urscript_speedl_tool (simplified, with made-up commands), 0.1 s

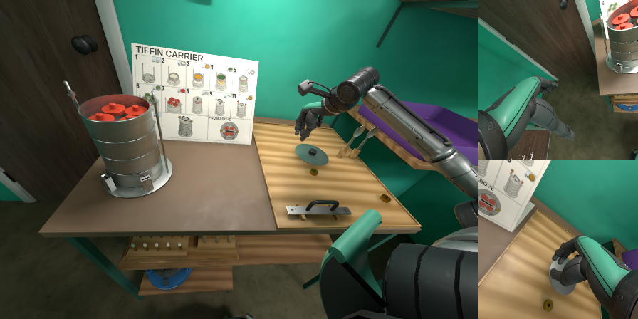R 249 278 478, 0 100 -1, -1 1 100, 16, tips 15 31 124, 24 63 126, 6 62 125, -9 40 66, -22 39 60. L -399 148 60, 0 100 0, 56 0 -83, 96, tips 15 12 123, 21 -106 124, 4 -106 125, -13 -107 122, -28 -104 102. Base. Head -35 29. Camera 394, 10 65 75, 99 -14 0

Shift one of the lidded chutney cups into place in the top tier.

right: speedl(in_tool([0.194, -0.068, -0.100, -0.05, -0.02, 0.15]), a=5)
right: rq_move(212)
right: set_thumb([0.000, 0.000, 0.000])
right: set_index([0.000, 0.000, 0.000])
right: set_middle([0.000, 0.000, 0.000])
right: set_ring([0.000, 0.000, 0.000])
right: set_little([0.000, 0.000, 0.000])
left: speedl(in_tool([0.000, 0.000, 0.000, 0.00, 0.00, 0.00]), a=5)
left: rq_move(0)
left: set_thumb([0.000, 0.000, 0.000])
left: set_index([0.000, 0.000, 0.000])
left: set_middle([0.000, 0.000, 0.000])
left: set_ring([0.000, 0.000, 0.000])
left: set_little([0.000, 0.000, 0.000])
set_base([0.000, 0.000, 0.00])
set_head([0.00, 0.00])
